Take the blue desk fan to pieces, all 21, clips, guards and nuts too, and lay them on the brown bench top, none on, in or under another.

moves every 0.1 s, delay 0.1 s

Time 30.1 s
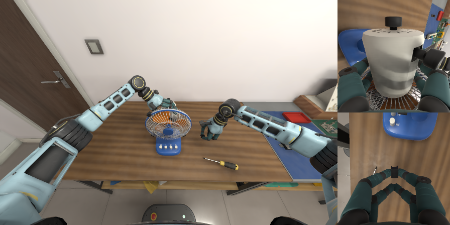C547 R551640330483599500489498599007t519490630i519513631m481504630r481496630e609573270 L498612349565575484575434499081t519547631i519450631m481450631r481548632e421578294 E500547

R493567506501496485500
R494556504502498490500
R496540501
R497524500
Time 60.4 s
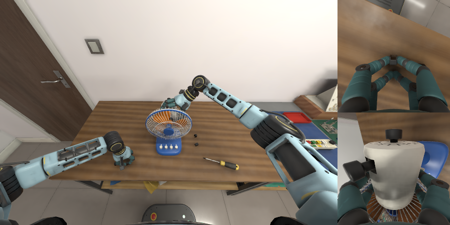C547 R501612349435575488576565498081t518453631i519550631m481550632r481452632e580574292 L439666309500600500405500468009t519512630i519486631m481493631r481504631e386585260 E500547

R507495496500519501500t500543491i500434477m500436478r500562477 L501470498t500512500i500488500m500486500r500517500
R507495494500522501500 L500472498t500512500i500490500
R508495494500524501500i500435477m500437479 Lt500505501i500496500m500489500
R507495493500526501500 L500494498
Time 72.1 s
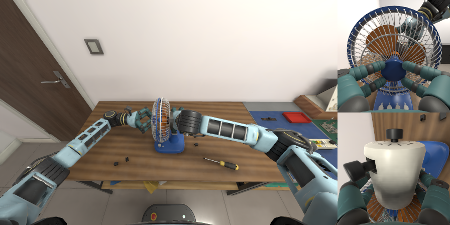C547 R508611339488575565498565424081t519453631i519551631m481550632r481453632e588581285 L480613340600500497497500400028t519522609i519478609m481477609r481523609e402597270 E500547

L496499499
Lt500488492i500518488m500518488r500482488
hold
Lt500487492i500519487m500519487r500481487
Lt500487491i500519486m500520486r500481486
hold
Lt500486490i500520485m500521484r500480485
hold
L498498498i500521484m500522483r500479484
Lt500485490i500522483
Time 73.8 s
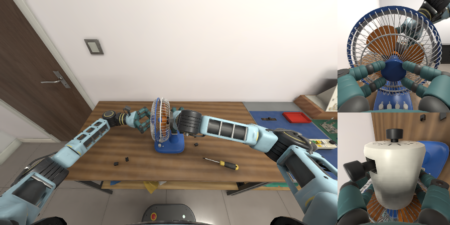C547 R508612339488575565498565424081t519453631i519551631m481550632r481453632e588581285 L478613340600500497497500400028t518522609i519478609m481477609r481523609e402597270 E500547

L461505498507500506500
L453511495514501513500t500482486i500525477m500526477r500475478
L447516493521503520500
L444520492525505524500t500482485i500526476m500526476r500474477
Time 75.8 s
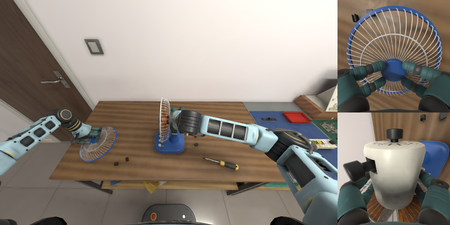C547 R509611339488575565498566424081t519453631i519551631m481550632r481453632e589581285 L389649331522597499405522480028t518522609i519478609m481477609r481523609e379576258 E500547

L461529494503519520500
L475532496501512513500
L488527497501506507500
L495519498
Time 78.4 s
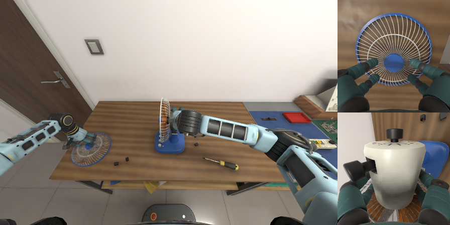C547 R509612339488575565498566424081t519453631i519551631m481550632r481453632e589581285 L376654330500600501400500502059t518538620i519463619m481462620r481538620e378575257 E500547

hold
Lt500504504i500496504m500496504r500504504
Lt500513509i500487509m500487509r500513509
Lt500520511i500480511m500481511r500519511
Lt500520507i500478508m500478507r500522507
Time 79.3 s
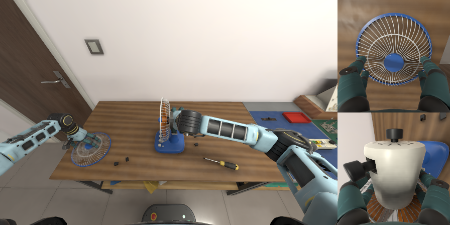C547 R509612339488575565498565424081t519453631i519551631m481550632r481453632e589581285 L376654330500600501400500502111t518564631i519435631m481435631r481565631e378575257 E500547

L503498499500501498500t500495500i500507500m500506500r500494500
L520490502500507490500t500488500i500512500m500512500r500488500
L540481505501514480500t500488500i500512500m500512500r500488500
L555474507503519473500t500489500i500511500m500511500r500489500
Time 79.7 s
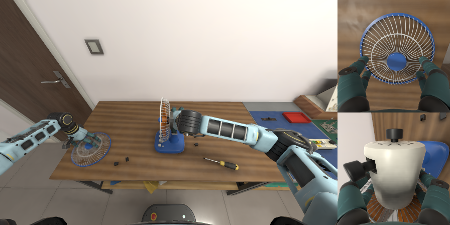C547 R509612339488575565498566424081t519453631i519551631m481550632r481453632e589581285 L380653330505600500400505506099t518557631i519442631m481442631r481558631e378575257 E500547

L561471508506521469500t500489500i500511500m500511500r500489500
L563470508508522468500t500489500i500511500m500511500r500489500
L563470508509521467500t500489500i500511500m500511500r500489500
L563470508511521467500t500489500i500511500m500511500r500489500
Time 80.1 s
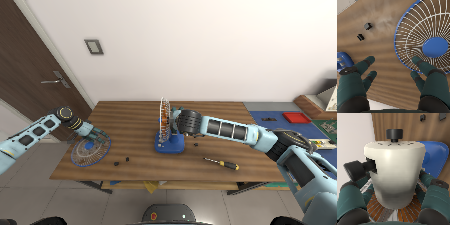C547 R509612339488575565498565424081t519453631i519551631m481550632r481453632e588581285 L401643333538592501412536530073t518544631i519455631m481455631r481545631e379575258 E500547

L564470508513519467500t500489500i500511500m500511500r500489500e509512509
L564470508515518467500t500489500i500511500m500511500r500489500
L564470508516516467500t500495500i500510500m500510500r500490500
L564471508518515467500t500496500i500505500m500505500r500495500
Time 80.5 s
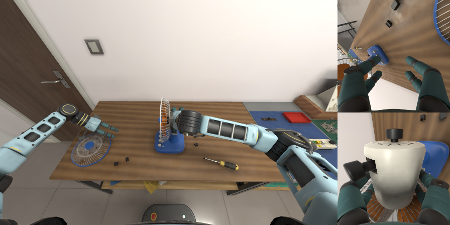C547 R509612339488575565498565424081t519453631i519551631m481550632r481453632e588581285 L423633336569572500439558554047t518531631i519467631m481467632r481533632e381579260 E500547

L564471508519513468500m500502499r500498499
L564471508520511468500t500492498i500508498m500509498r500491498
L564471508521509468500t500499500i500502500m500501500r500499500e525528511
L564471507522507467500i500501500m500501500r500499500e529529511
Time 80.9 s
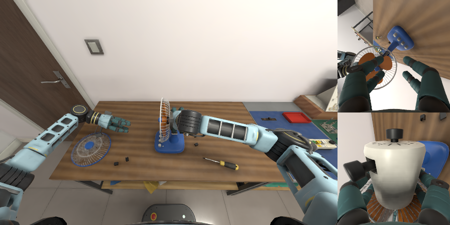C547 R509612339488575565498565424081t519453631i519551631m481550632r481453632e588581285 L442624338588547500467562571039t518527631i519472631m481472631r481528631e387587263 E500547

L564471507522506467500e535530512
L565471507523504467500t500501500m500499500r500501500e544534512
L561473507522502470500e550535511
L544481505515500478500
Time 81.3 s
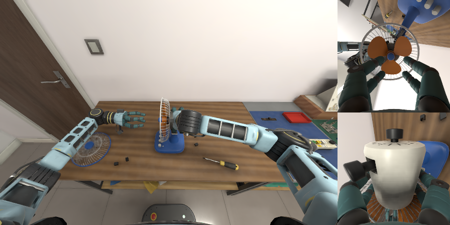C547 R509611339488575565498565424081t519453631i519551631m481550632r481453632e588581285 L467613341600507499497546589038t518527631i519473631m481473631r481527631e398596266 E500547

hold
hold
hold
L498499498
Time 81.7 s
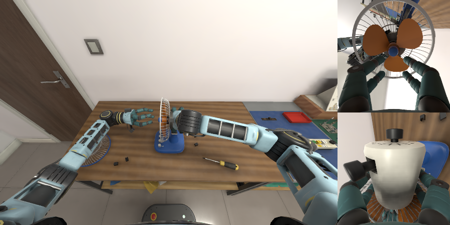C547 R508611339488575565498565424081t519453631i519551631m481550632r481453632e588581285 L475609342600492500503538593038t518527631i519473631m481473631r481527631e407603268 E500547

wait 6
L498499498
hold
hold
hold
L509499498
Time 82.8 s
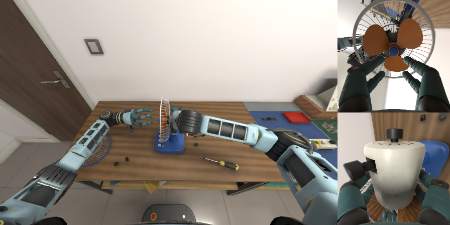C547 R508611339488575565498565424081t519453631i519551631m481550632r481453632e588581285 L475609342600492500503538593038t518527631i519473631m481473631r481527631e407603267 E500547

L519499498
L526499498
L525500498
L520500498501499500500
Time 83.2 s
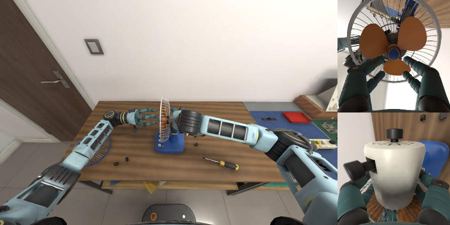C547 R508611339488575565498565424081t519453631i519551631m481550632r481453632e588581285 L481609342600492500503538593038t518527631i519473631m481473631r481527631e409604268 E500547

L514499498
hold
hold
Ri499435478m499436480r499562478
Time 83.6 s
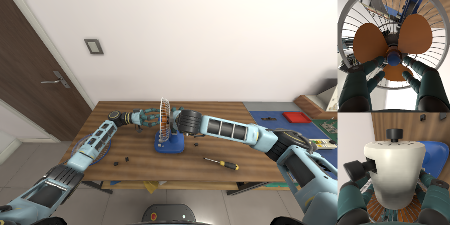C547 R508611339488575565498565424081t519453631i519551631m481550632r481453632e588581285 L486609342600492500503537593038t518527631i519473631m481473631r481527631e412605268 E500547

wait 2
Ri499435478m499436480r499562478 Lt500488500i500512500m500511500r500489500
Ri499435478m499436480r499562478
Ri499435478m499436480r499562478 Lt500488500i500512500m500512500r500488500
Ri499435478m499436480r499562478 Lt500499500i500501500m500505500r500495500
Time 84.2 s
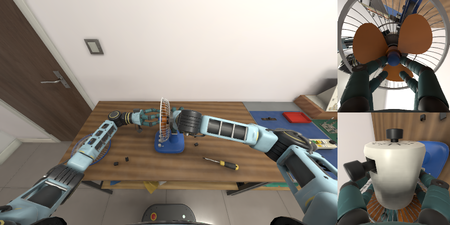C547 R508611339488575565498565424081t519453631i519551631m481550632r481453632e588581285 L486609342600492501502537593022t518519632i519481632m481481631r481519631e412605268 E500547

Ri499435478m499436480r499562478 Lm500505500r500495500
Ri499435478m499436480r499562478 Lt500490496i500515495m500510496r500490496
Ri499435478m499436480r499562478 Lt500475489i500535482m500529484r500471484
Ri499435478m499436480r499562478 Lt500465479i500547465m500540468r500460468
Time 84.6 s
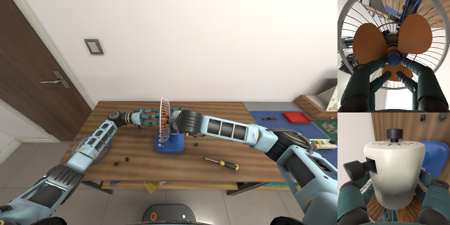C547 R508611339488575565498565424081t519453631i519551631m481550632r481453632e588581285 L486609342600492501502537593020t518518631i519481632m481490629r481510629e412605268 E500547

Ri499435478m499436480r499562478 L499501500487500500500i500547465m500533473r500467473
Ri499435478m499436480r499562478 L499503503464500500500t500469482i500545468m500530477r500471477e494494504
Ri499435478m499436480r499562478 L499505505443500501500t500470483i500544469m500528478r500472478
Ri499435478m499436480r499562478 L498507505431500501500r500472479
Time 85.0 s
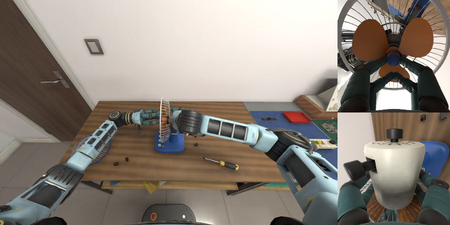C547 R508611339488575565498565424081t519453631i519551631m481550632r481453632e588581285 L486609342600492501502549587018t518516631i519482631m481495627r481505627e411605268 E500547

Ri499435478m499436480r499562478 L498508503426500502500i500543470m500528479e488488506
Ri499435478m499436480r499562478 L498509501425500502500t502471484r500473480e487486507
Ri499435478m499436480r499562478 L498510500425500502500e487485508
Ri499435478m499436480r499562478e499499501 L498510498425500502500e489485508
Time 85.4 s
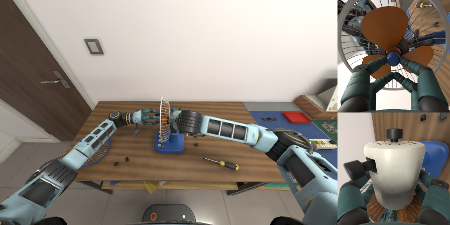C547 R508611339487575565499566425081t519453631i519551631m481550632r481453632e588581285 L486613345600499506500599514018t518516631i519482631m481495627r481505627e407601269 E500547

Ri499435478m499436480r499562478 L499509495425500502500t501470483r500472479e490486508
Ri499435478m499436480r499562478 L498508493425500502500e494490506
Ri499435478m499436480r499562478 L498506491425500501500
Ri499435478m499436480r499562478 L498505490426500501500t500469483i500543469m500529478r500472478
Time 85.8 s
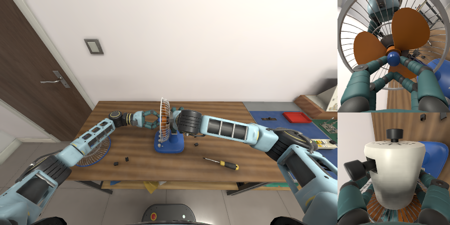C547 R508611339487575565499565424081t519453631i519551631m481550632r481453632e589580285 L486616344600505504498581442018t519517631i519483631m481495627r481505627e404597271 E500547

Ri499435478m499436480r499562478 L499502488426500502500e499494505
Ri499435478m499436480r499562478 L499500488425500502500e501496504
Ri499435478m499436480r499561478 L500498488425500502500e501497504
Ri499435478m499436480r499561478 L500495488425500501500e502499503
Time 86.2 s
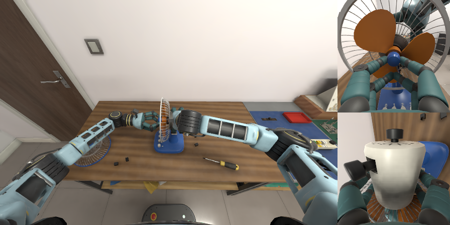C547 R508612339487575565498565424081t519453631i519551631m481550632r481453632e589580285 L486618340600509498497510401018t518517631i519482631m481495627r481505627e403595272 E500547

Ri499435478m499436480r499562478 L500493489425500501500e503501502
Ri499435478m499436480r499562478 L500491490425500501500e504502501
Ri499435478m499436480r499562478 L500490492425500502500e506504501
Ri499435478m499436480r499562478 L500489494426501502500e508506500
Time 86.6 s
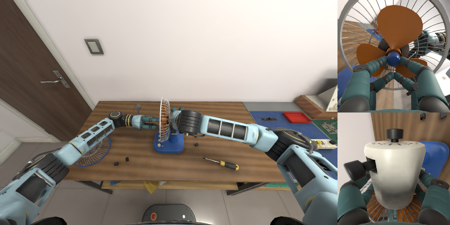C547 R508612339488575565498565424081t519453631i519551631m481550632r481453632e589581285 L486616336599505491498423436018t518516631i519482631m481495627r481505627e403595272 E500547

Ri499435478m499436480r499562478 L500488496426500501500e507507500
Ri499435478m499436480r499562478 L500488498426500501500e507507499
Ri499435478m499436480r499562478 L500488501425500501500e507506499
Ri499435478m499436480r499562478 L500489503425500501500e507506499
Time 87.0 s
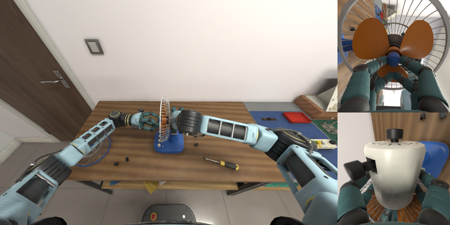C547 R508612339488575565498565424081t519453631i519551631m481550632r481453632e589581285 L486612336599499489501401516018t518516631i519482631m481495627r481505627e404597272 E500547

Ri499435478m499436480r499562478 L500490505425500501500e508507498
Ri499435478m499436480r499562478 L500492506425500501500e505505499
Ri499435478m499436480r499562478 L500494508425500501500
Ri499435478m499436480r499562478 L501496508426500501500e495492505
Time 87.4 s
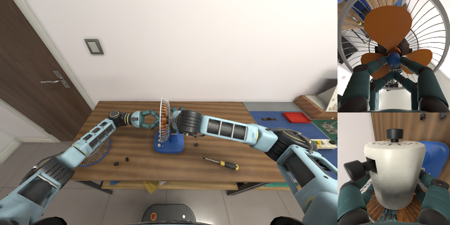C547 R508612339488575565498565424081t519453631i519551631m481550632r481453632e589581285 L486609338599493493503448585018t518516631i519482631m481495627r481505627e406599271 E500547

Ri499435478m499436480r499562478 L500498507438500501500e491485509
Ri499435478m499436480r499562478 L500499504461500501500e492487508
Ri499435478m499436480r499562478 Le496492505
Ri499435478m499436480r499562478
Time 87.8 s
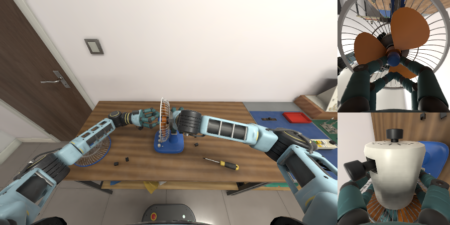C547 R508612339488575565498565424081t519453631i519551631m481550632r481453632e589580285 L486608341600491498503510599018t518516631i519482631m481495627r481505627e403595272 E500547

Ri499435478m499436480r499562478
Ri499435478m499436480r499562478
Ri499435478m499436480r499562478 Lt500476489i499536480m500523485r500477485
Ri499435478m499436480r499562478 Lt500492497i500513495m500508496r500492496
Ri499435478m499436480r499562478 L499500498t500501500i500499500m500499500r500501500
Ri499435478m499436480r499562478 Lt500503500i500497500m500497500r500503500
Ri499435478m499436480r499562478 L498500497504500500500t500505500i500495500m500496500r500504500
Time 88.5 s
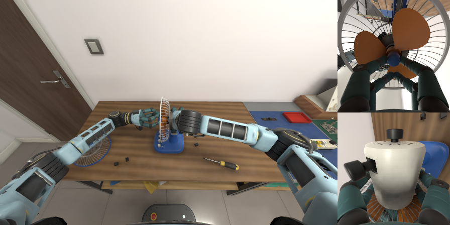C547 R508612339487575565498565424081t519453631i519551631m481550632r481453632e589580285 L486608341600491498503512599020t518518631i519481631m481494627r481506627e403594273 E500547

Ri499435478m499436480r499562478 L500499494523500499500t500509500i500492499m500487502r500513502
Ri499435478m499436480r499562478 L501499491545500499500i500494500m500485503r500515503
Ri499435478m499436480r499562478 L502500489563500498500t500503500i500497500m500487503r500513503
Ri499435478m499436480r499562478 L501503489570500498500m500492502r500508502e513514495
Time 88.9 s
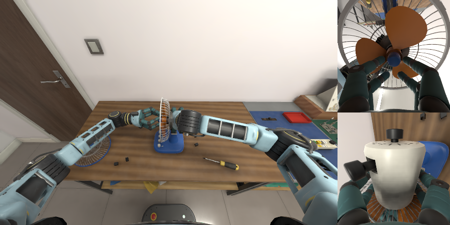C547 R508612339487575565498565424081t519453631i519551631m481550632r481453632e589580285 L486609339600491496503491600036t518526631i519474631m481484629r481516629e403596272 E500547

Ri499435478m499436480r499562478 L500505490572500498500i500501500m500495501r500505501
Ri499435478m499436480r499562478 L500507491572500499500
Ri499435478m499436480r499562478 L500508493572500499500
Ri499435478m499436480r499562478 L500509495572500498500
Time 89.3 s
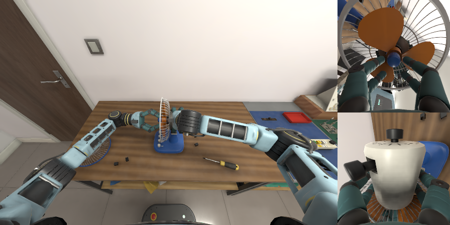C547 R508611339487575565498565424081t519453631i519551631m481550632r481453632e589580285 L486610336599495490502421562036t518526631i519474631m481476631r481524631e406600270 E500547

Ri499435478m499436480r499562478 L500510497572500498500
Ri499435478m499436480r499562478 L500509499572500498500
Ri499435478m499436480r499562478 L500509501572500498500e507505499
Ri499435478m499436480r499562478 L500508503572500498500e507504499
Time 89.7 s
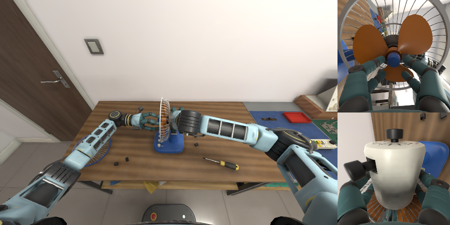C547 R508612339487575565498565424081t519453631i519551631m481550632r481453632e589580285 L486614336599502489499404473035t518526631i519474631m481475631r481525631e410603269 E500547

Ri499435478m499436480r499562478 L500507505573500499500
Ri499435478m499436480r499562478 L500506507573500499500
Ri499435478m499436480r499562478 L500504508573500499500
Ri499435478m499436480r499562478 L500502508572500498500
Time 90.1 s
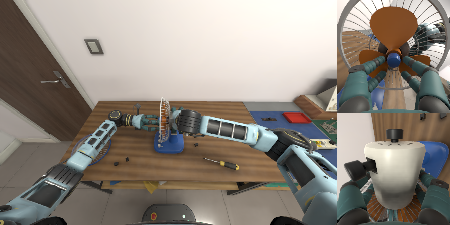C547 R508612339487575565498565424081t519453631i519551631m481550632r481453632e589581285 L486617338599508493497455411035t518526631i519474631m481475631r481525631e412605268 E500547

Ri499435478m498436480r499562478 L500499509572500498500
Ri499435478m498436480r499562478 L500497509572500499500e509505499
Ri499435478m498436480r499562478 L500495508572500499500e509504499
Ri499435478m498436480r499562478 L500493507572500499500e510504499
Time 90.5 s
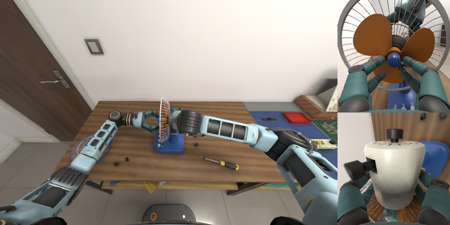C547 R508612339487575565498565424081t519453631i519551631m481550632r481453632e589580285 L486618342600508500497536407035t518526631i519475631m481475631r481525631e415607267 E500547

Ri499435478m498436480r499561478 L501489505573500498500i500499500e512505499
Ri499435478m498436480r499561478 L501487503574500498500i500498500e512505499
Ri499435478m498436480r498561478 L501489502573500498500i500499500
Ri499435478m498436480r498561478 L502488501573500498500
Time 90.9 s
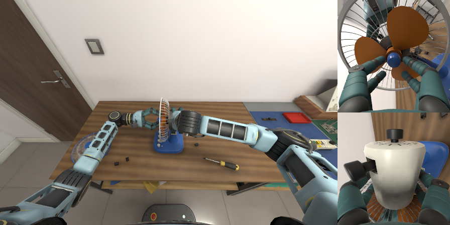C547 R508612339487575565498566424081t519453631i519551631m481550632r481453632e589581285 L486615344600503505499593464035t518526631i519475631m481475631r481525631e419609266 E500547

Ri498435478m498436480r498561478 L502489499572500499500
Ri498435478m498437480r498562478 L500489498573499498500t499499500
Rt500542491i499434477m498436479r499563477 L500489497573499498500
Rt500543491i499434477m498436478r499563476 L501490493573500498500
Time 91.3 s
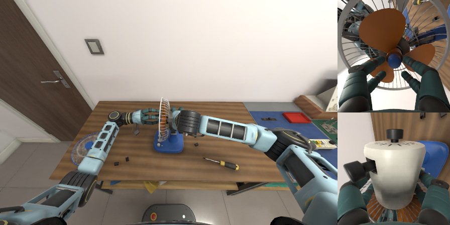C547 R508612339488575565497565424081t519453631i519550631m481550632r481453632e589581285 L486611344600496505501590544035t519526631i519474631m481475631r481525631e423611265 E500547

Ri499434477m498436478r499563476 L501492489573500498500e507502501
Ri499434477m498436478r499563476 L501494489569500499500
Ri499434477m498436478r499563476 L501500490549500500500
Rt500542491i499434477m498436479r499563477 L503506492527500501500i500502500
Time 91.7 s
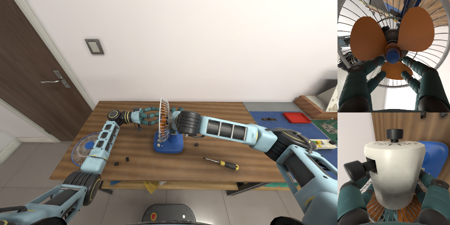C547 R508611339487574566498566425081t519453631i519550631m481550632r481453632e589581286 L486607342600491500503530595035t518525631i519475631m481475631r481525631e426611266 E500547

Ri499434477m498436479r499563477
Ri499434477m499436479r499563477
Ri499434477m499436478r499563476
Ri499434477m499436479r499563477 Li500499500
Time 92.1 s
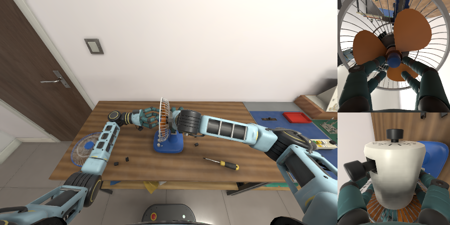C547 R508611339487575565497565424081t519453631i519550631m481550632r481453632e589581285 L486608341600491499503515599034t518525631i519475631m481475631r481525631e427612265 E500547

Ri499434477m499436479r499563477
Ri499434477m499436479r499563477
Ri499434477m499436479r499563477 L502499498
Ri499434477m499436479r499563477 L503498498
Ri499434477m499436479r499563477
Ri499434477m499436479r499563477
Ri499434477m499436479r499563477
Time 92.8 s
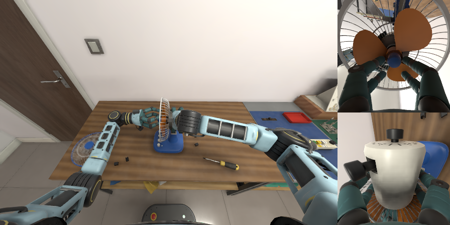C547 R508611339487575565497566425081t519453631i519550631m481550632r481453632e589581285 L487608341600492499503515599035t518525631i519474631m481475631r481525631e427612265 E500547

Ri499434477m499436479r499563477
Ri499434477m499436479r499563477
Ri499434477m499436479r499563477 Lt500492500i500508500m500508500r500492500
Ri499434477m499436479r499563477 Lt500488500i500512500m500511500r500489500
Ri499434477m499436479r499563477 Lt500489500m500511500r500489500
Ri499434477m499436479r499563477 Lt500491496i500515495m500513495r500487495
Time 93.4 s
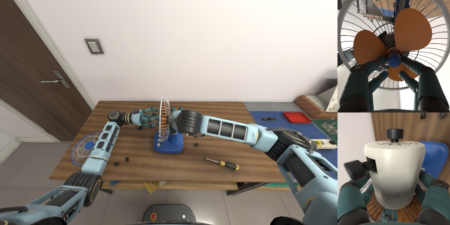C547 R508611339487575565497565424081t519453631i519550631m481550632r481453632e589581285 L487608341600492498503515599027t518521631i519477631m481480631r481520631e427612265 E500547

Ri499434477m499436479r499563477 Lt500477488i500534481m500531482r500470482
Ri499434477m499436479r499563477 Lt500467478i500547463m500541465r500459465
Ri499434477m499436479r499563477 L502500499493500500500t500466477i500546461m500535468
Ri499434477m499436479r499563477 L502501503472500500500t500466477i500546461
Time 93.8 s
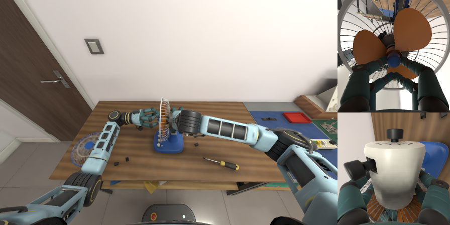C547 R508611339487575565498565424081t519453631i519550631m481550632r481453632e589581285 L487608341600492498503515599018t518517630i519483630m481495626r481505625e427612265 E500547

Ri499434477m499436479r499563477 L502502506449500501500r500467470
Ri499434477m499436479r499563477 L502505507432500502500t501466478
Ri499434477m499436478r499563476 L502506506426499502500
Ri499434477m499436479r499563477 L502508505424499502500e489496501
